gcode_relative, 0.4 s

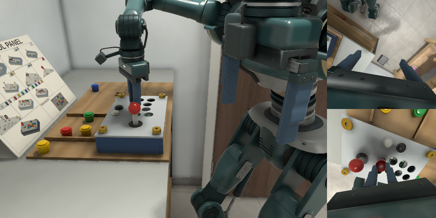R 407 -140 114, -1 -1 -100, 16 -99 1, 24. L 335 289 256, 0 0 -100, 0 100 0, 110. Base. Camera 546 537 401, -29 -86 -42, -95 32 -1

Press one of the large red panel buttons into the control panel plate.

T1 G91 G1 X0.1 Y-0.5 Z-3.2 A0.0 B0.0 C0.0 S0.0
